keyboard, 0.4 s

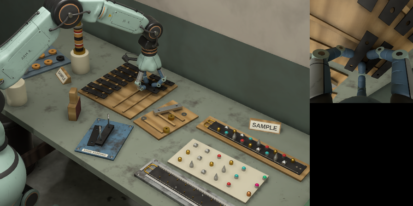R 0 1108 1658, -1 100 -1, 63 1 77, 28, tips 0 -25 132, 18 11 131, -17 11 132. Base. Camera 1133, 1 58 81, 100 -2 0

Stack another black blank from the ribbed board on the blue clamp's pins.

> a19 r46 s41 e10 x18 thumb 0 3 -1 index -3 -1 -1 middle 3 -1 -1
